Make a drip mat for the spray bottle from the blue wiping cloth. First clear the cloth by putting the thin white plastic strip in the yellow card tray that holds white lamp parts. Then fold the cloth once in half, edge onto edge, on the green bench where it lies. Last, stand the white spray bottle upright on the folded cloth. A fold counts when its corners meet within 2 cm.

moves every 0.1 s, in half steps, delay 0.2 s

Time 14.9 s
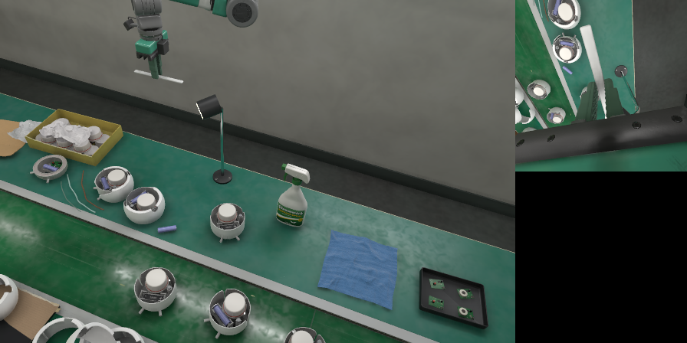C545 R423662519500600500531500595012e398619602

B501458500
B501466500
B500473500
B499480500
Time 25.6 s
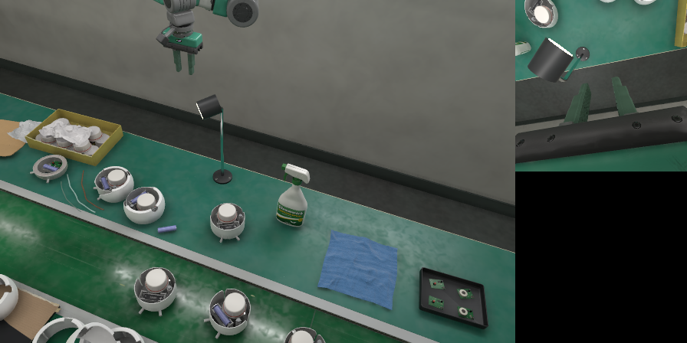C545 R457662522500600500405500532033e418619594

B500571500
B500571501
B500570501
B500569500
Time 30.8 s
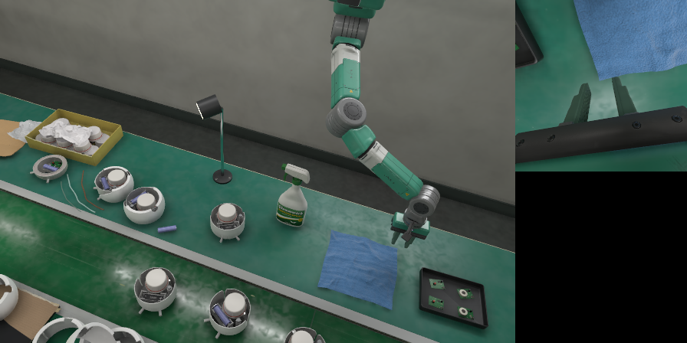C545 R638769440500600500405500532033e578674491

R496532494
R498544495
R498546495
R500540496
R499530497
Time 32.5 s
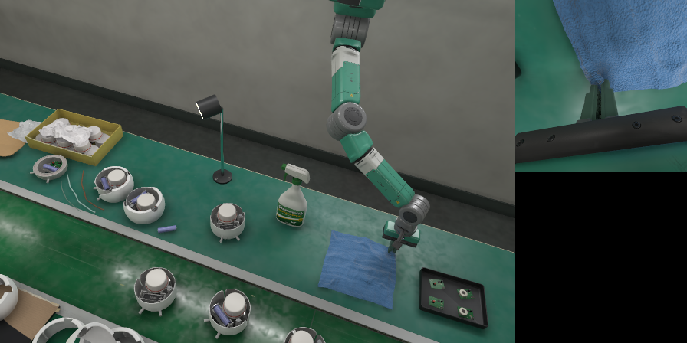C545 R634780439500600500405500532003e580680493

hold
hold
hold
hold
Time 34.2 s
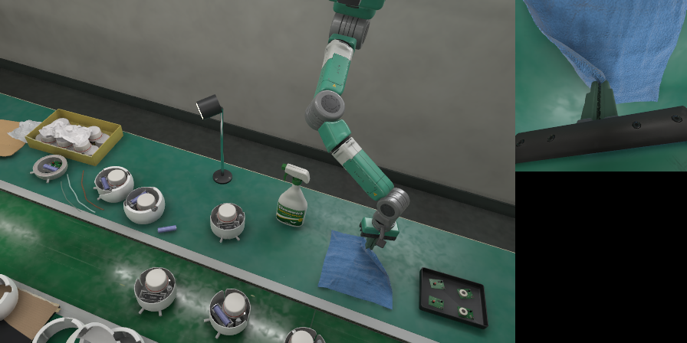C545 R604767434493600500400493504002e557670494

R441522543499514513500e461498516
R459520553500524511500e467502517
R474518554501530507500
R483516553503532503500
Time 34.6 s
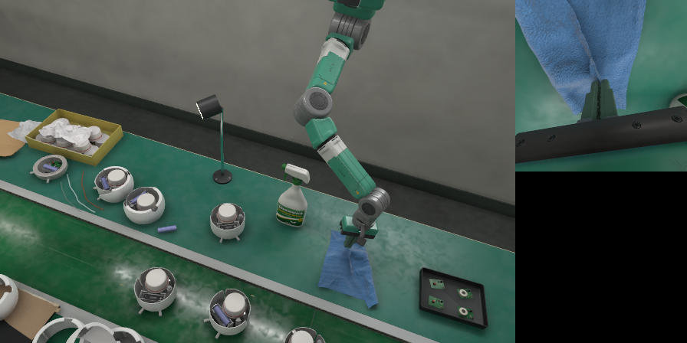C545 R590771440485599501401485507002e549670498

R490512546501528503500
R496510537500524500500
R499506523500516500500
hold
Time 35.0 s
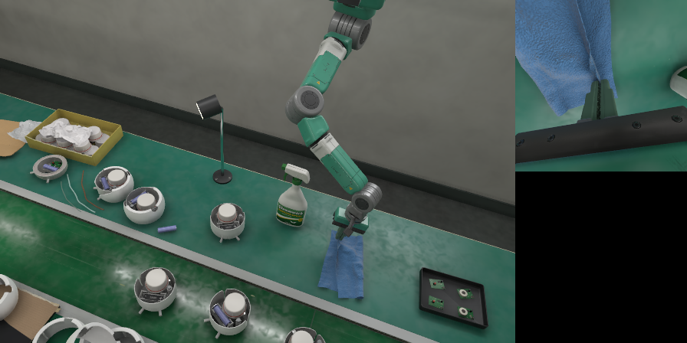C545 R587774450483598504405483527002e544672501

hold
hold
hold
R496502505
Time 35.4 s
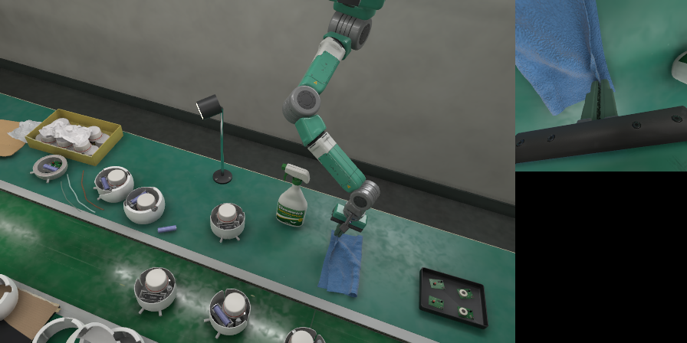C545 R586775452484598505407483532002e544672502

R493506512
R488510519
R487512521
R490514515
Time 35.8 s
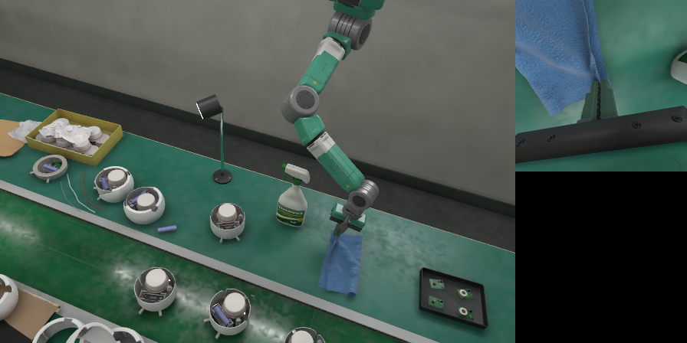C545 R585776454484599505407483531002e542673503

R492514510
hold
R499504502
hold
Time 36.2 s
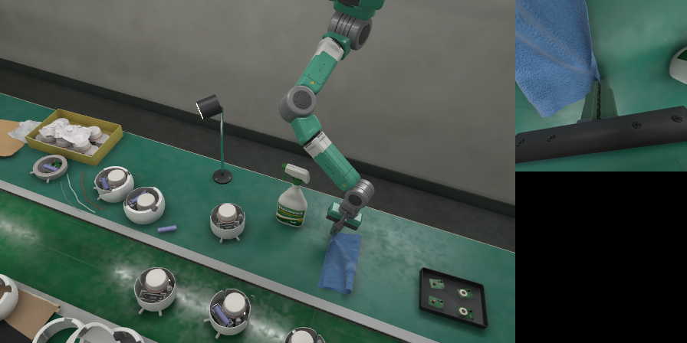C545 R583778456484598505407483531002e541674504

hold
hold
R500500500500500500524
hold
hold
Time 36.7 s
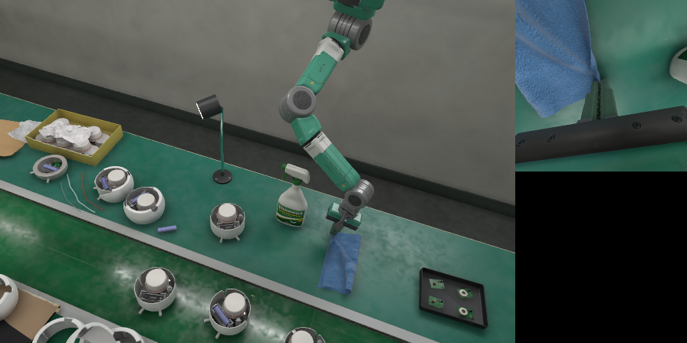C545 R584778456484598505407483531016e541674504

hold
R501490498e500488494
R505470498
R511444494500500500510
R517420490
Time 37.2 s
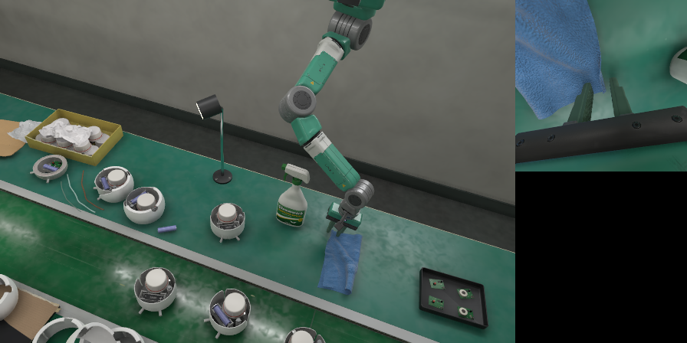C545 R584777456484598505407483531026e540672504

R521404485502500501517e491446485
R527392481e497440481
R532390480500500500517e501440481
R532392480e502442484
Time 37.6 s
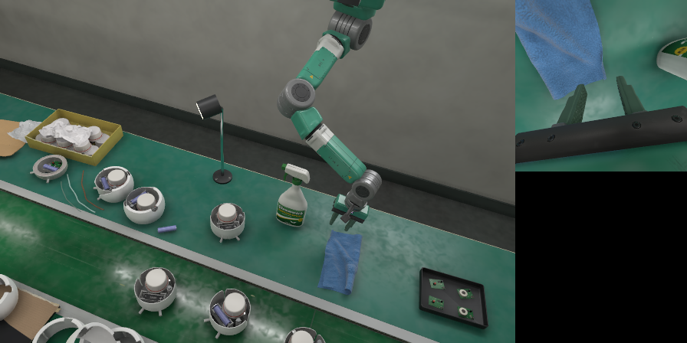C545 R587761454483598505407483531053e539663501

R526404483502500501509e509450482
R524418484e507458488
R517444490e508472490
hold
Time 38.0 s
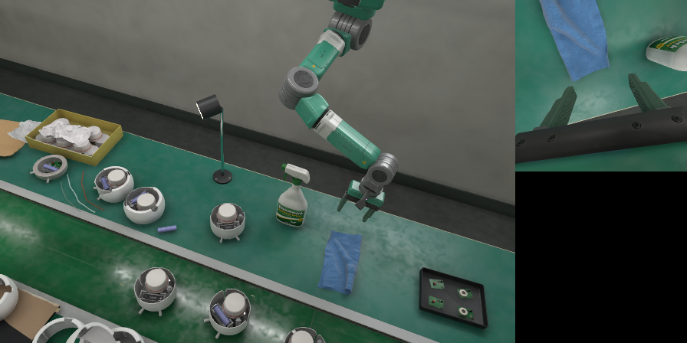C545 R593740450483598505407483531080e540652498

R500494500
hold
hold
R493490501501494498500
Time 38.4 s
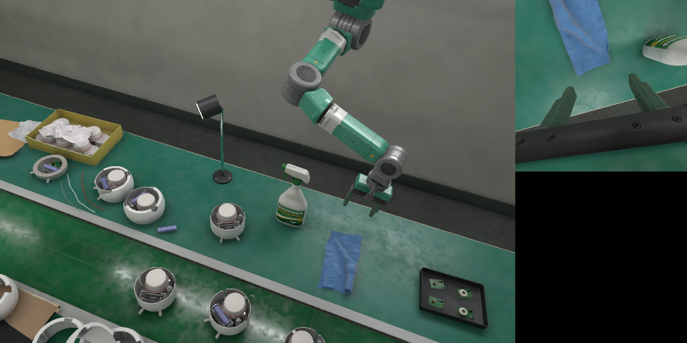C545 R594735449483598506407482531080e540651498

R487480505501486498497
R475464509501476498500
R469454513502468496497
R464450515502462494500
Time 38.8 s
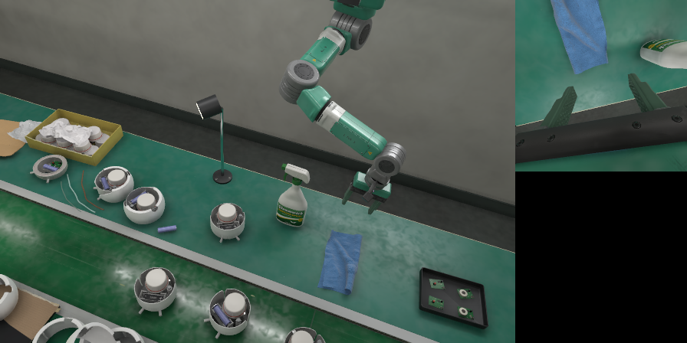C545 R592731450484599505404483523077e537648499

R461448516502460494500e457460532
R461450516502460494500e459460533
R459450516502460496496
R458456518503460497500
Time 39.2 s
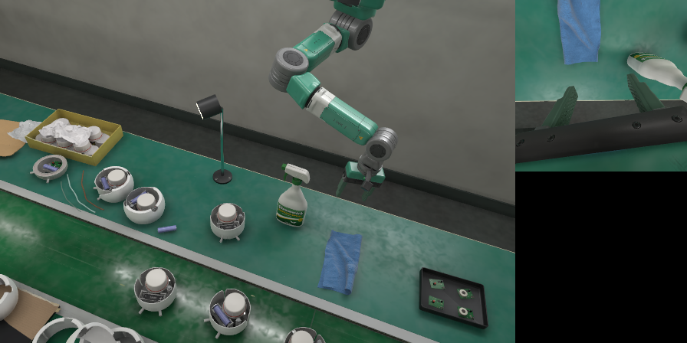C545 R585721453487599502401487497076e528641506

R458458518504458495500
R458460518502460494500
R458462518502460494496
R456464519502460496500e467474545
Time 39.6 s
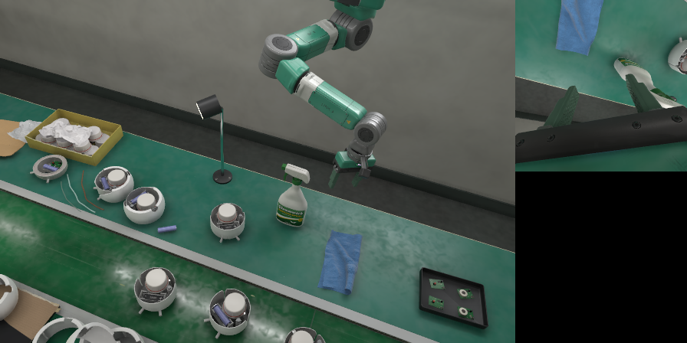C545 R576713457489599500406490469072e520636514

R453468520503460497500e469474546
R448468522504458495500e466478553
R443466524502458494496e466482557
R440470525502460494500
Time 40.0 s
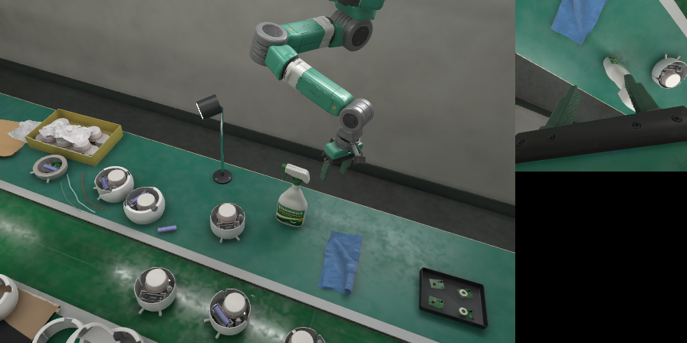C545 R567706461493600499418493444068e513631523

R439474527502460496500
R439478529502460496500
R437480528502460494497
R439486527504460495500e477498557
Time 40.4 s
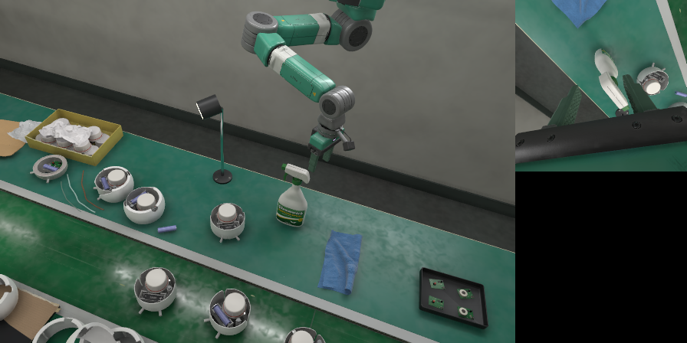C545 R555700466496600498436496423064e506629536

R445492523503464497500e482496549
R456494519501472498500e489494537
R469496513501480498500e491502529
R482498508e497500512
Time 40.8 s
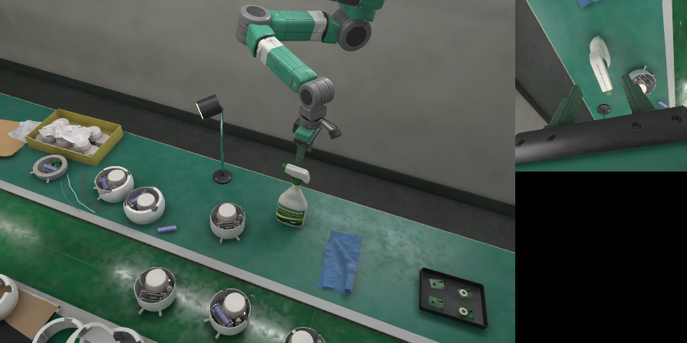C545 R544698471499600499457499410061e503629546

Re498502506
hold
R501500498500500500500
hold
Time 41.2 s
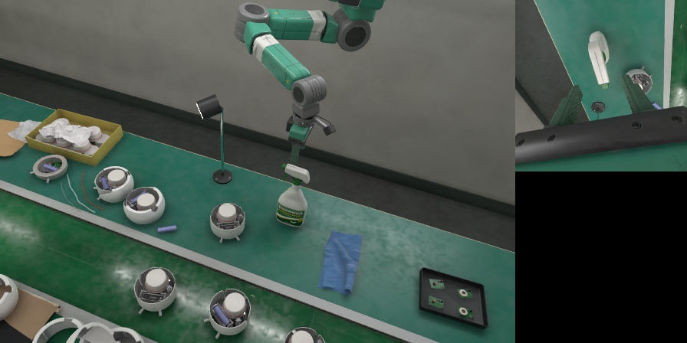C545 R542698472500600500461500408061e502629548

R502500501
R502508501
R503524499500498500500
R506546496500496500500
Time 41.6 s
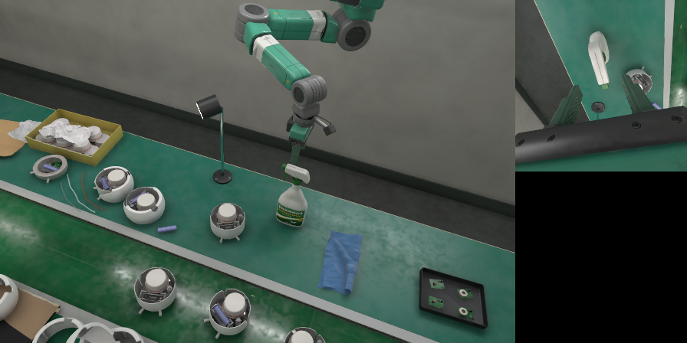C545 R542698472500600500461500408061e502630548

R508564497500494500500e500534489
R507576499500494500492e503536488
R504578500e503536486
R503566499500500500497
